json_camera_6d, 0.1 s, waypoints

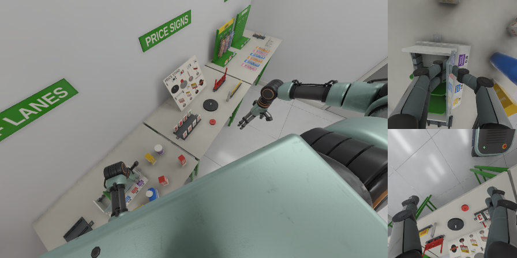R 332 -44 748, 0 51 86, -91 36 -21, 126, tips 0 -75 146, 12 74 147, -12 74 147. L -356 295 773, -6 47 88, 83 52 -22, 0, tips 0 6 143, 12 -8 148, -12 -9 147. Base. Camera 911, 0 -51 -86
{"right": {"position": [0.332, -0.044, 0.748], "rotation": [0.418, 0.779, -0.468, -0.909, 0.358, -0.215], "gripper": 0.126, "thumb": [0.000, -0.075, 0.146], "index": [0.012, 0.074, 0.147], "middle": [-0.012, 0.074, 0.147]}, "left": {"position": [-0.356, 0.295, 0.773], "rotation": [0.558, -0.717, 0.417, 0.828, 0.518, -0.216], "gripper": 0.000, "thumb": [0.000, 0.006, 0.143], "index": [0.012, -0.008, 0.148], "middle": [-0.012, -0.009, 0.147]}, "base": [0.000, 0.000, 0.000]}

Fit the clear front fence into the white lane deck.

{"right": {"position": [0.332, -0.043, 0.746], "rotation": [0.418, 0.780, -0.467, -0.909, 0.359, -0.214], "gripper": 0.126, "thumb": [0.000, -0.075, 0.146], "index": [0.012, 0.074, 0.147], "middle": [-0.012, 0.074, 0.147]}, "left": {"position": [-0.353, 0.291, 0.770], "rotation": [0.554, -0.671, 0.492, 0.812, 0.565, -0.144], "gripper": 0.000, "thumb": [0.000, -0.016, 0.131], "index": [0.012, 0.014, 0.136], "middle": [-0.012, 0.012, 0.137]}, "base": [0.000, 0.000, 0.000]}
